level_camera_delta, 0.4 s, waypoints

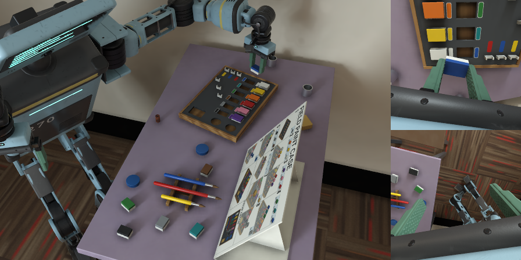R -414 735 601, 0 100 0, -99 0 -17, 110. L 226 958 1273, 0 100 0, -69 0 73, 37. Base. Camera 1060, -1 71 70, 100 1 0

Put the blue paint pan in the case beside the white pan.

R501500500 L501500500500500500463 B497484516
